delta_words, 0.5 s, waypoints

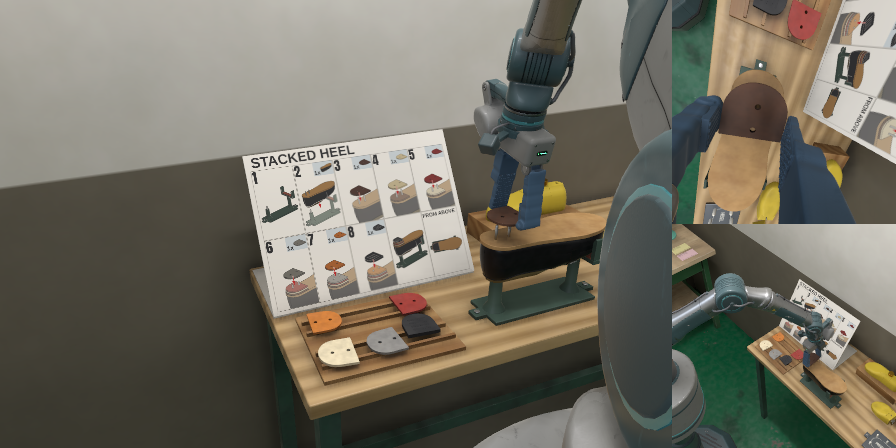R 268 347 834, -7 98 19, -33 -20 92, 63. Camera 1345, -2 41 91, 100 4 0

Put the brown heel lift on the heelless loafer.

R left 7 down 15 near 2 tipaway 0 close 4
